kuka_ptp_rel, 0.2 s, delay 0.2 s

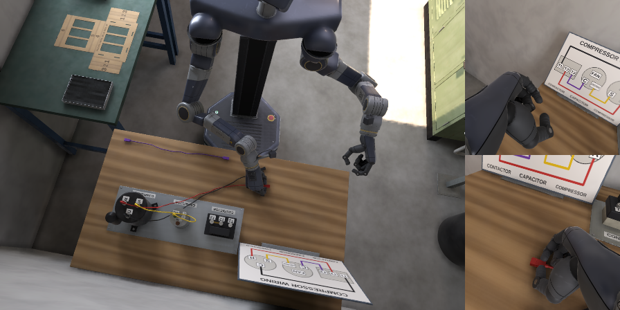R joints 10 40 -65 82 17 -58 69, 535 98 -4, 1 47 -88, 100 0 1, 2, tips 18 34 106, 19 57 108, 6 44 70, -10 40 62, -21 40 56. L joints 84 60 -53 112 64 -73 68, 501 362 264, 51 -57 -64, -75 -67 1, 9, tips 17 -29 107, 18 -64 107, 7 -43 74, -10 -40 66, -21 -39 59. Torso joints 541. Base. Camera 869 -80 1360, -32 2 -95, -9 99 5

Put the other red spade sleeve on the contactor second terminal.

R: PTP_REL {A1 -0.04, A2 0.34, A3 0.28, A4 0.56, A5 0.29, A6 -0.77, A7 -0.08}
R: GRIP(0.0)
R: SET_thumb({thumb_x 0.8, thumb_y 7.9, thumb_z -3.7})
R: SET_index({index_x 1.1, index_y -6.6, index_z -4.3})
R: SET_middle({middle_x 0.0, middle_y 0.0, middle_z -1.0})
R: SET_little({little_x -0.1, little_y 0.7, little_z -1.3})
L: GRIP(9.4)
